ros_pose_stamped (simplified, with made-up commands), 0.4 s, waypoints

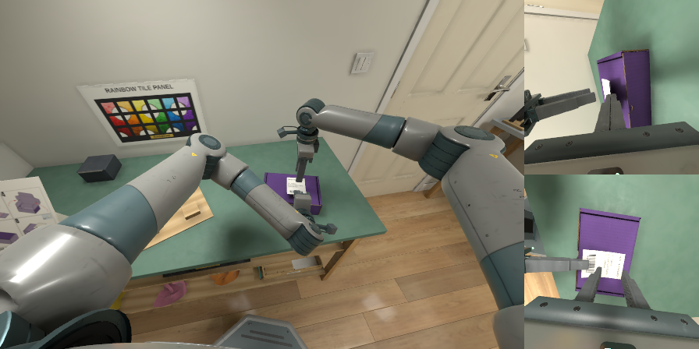R 668 -56 129, 0 0 -100, 100 4 0, 47. L 594 -54 93, 89 4 -45, -45 -3 -89, 0. Base. Head 9 46. Camera 137 12 662, 69 10 -72, 15 -99 0
right_pose: {position: {x: 0.6683, y: -0.0556, z: 0.1290}, orientation: {x: -0.692, y: -0.722, z: 0.002, w: 0.002}}
right_gripper: {position: 0.0469}
left_pose: {position: {x: 0.5940, y: -0.0541, z: 0.0935}, orientation: {x: -0.618, y: 0.587, z: -0.364, w: 0.376}}
left_gripper: {position: 0.0001}
base: {forward: 0.0000, left: 0.0000, turn_left: 0.000}
head: {pan: 0.150, tilt: 0.800}

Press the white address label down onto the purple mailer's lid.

right_pose: {position: {x: 0.6686, y: -0.0493, z: 0.1275}, orientation: {x: -0.692, y: -0.722, z: 0.000, w: 0.001}}
left_pose: {position: {x: 0.5926, y: -0.0542, z: 0.0906}, orientation: {x: -0.618, y: 0.587, z: -0.364, w: 0.376}}
left_gripper: {position: 0.0000}
head: {pan: 0.148, tilt: 0.800}
